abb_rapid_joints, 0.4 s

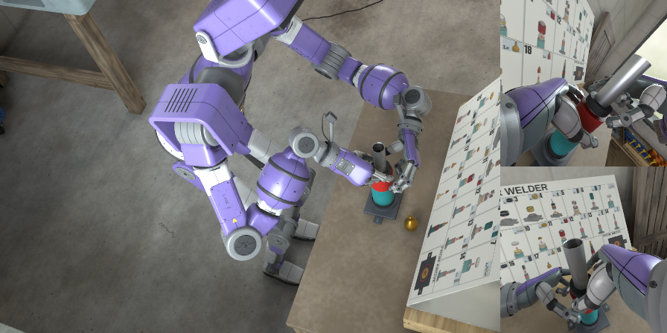R joints 39 30 -46 141 -9 -92 103, 431 -56 185, 40 51 -77, 80 -60 2, 43, tips 14 8 124, 16 87 125, 7 44 69, -10 41 61. L joints 48 16 -27 83 95 -69 0, 436 -49 137, -59 -73 -34, -78 63 -1, 77, tips 14 -1 125, 24 -94 125, 6 -93 125, -10 -42 60. Torso joints 433. Base. Camera 709 -817 1527, -38 42 -82, 91 35 -23
T_ROB_R: MoveAbsJ [39.3,30.0,-45.8,140.9,-9.2,-91.8,103.3], vmax, fine, tool0;
T_ROB_R: g_MoveTo 42.5;
T_ROB_R: Set_thumb [13.8,7.6,124.0];
T_ROB_R: Set_index [15.5,86.5,125.0];
T_ROB_R: Set_middle [6.6,43.7,68.8];
T_ROB_R: Set_ring [-9.9,40.8,61.0];
T_ROB_L: MoveAbsJ [47.9,16.3,-26.8,82.9,94.6,-69.5,0.3], vmax, fine, tool0;
T_ROB_L: g_MoveTo 77.3;
T_ROB_L: Set_thumb [14.3,-0.9,124.5];
T_ROB_L: Set_index [24.0,-93.7,125.2];
T_ROB_L: Set_middle [6.1,-92.8,125.5];
T_ROB_L: Set_ring [-10.4,-42.2,59.6];
Set_torso [432.5];
Set_base [0.0,0.0,0.0];

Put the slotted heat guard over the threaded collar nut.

T_ROB_R: MoveAbsJ [44.8,49.2,-41.0,136.9,24.5,-61.0,87.0], vmax, fine, tool0;
T_ROB_R: g_MoveTo 43.3;
T_ROB_R: Set_thumb [14.3,6.6,123.9];
T_ROB_R: Set_index [15.7,86.2,125.6];
T_ROB_R: Set_middle [6.6,43.7,73.7];
T_ROB_R: Set_ring [-9.9,40.8,65.0];
T_ROB_L: MoveAbsJ [47.9,16.3,-26.8,83.1,94.6,-69.5,0.4], vmax, fine, tool0;
T_ROB_L: g_MoveTo 79.4;
T_ROB_L: Set_thumb [15.4,0.4,124.5];
T_ROB_L: Set_index [24.0,-94.0,125.1];
T_ROB_L: Set_middle [6.1,-94.4,125.1];
T_ROB_L: Set_ring [-10.4,-40.4,65.6];
Set_torso [431.6];
Set_base [-0.1,0.1,0.0];
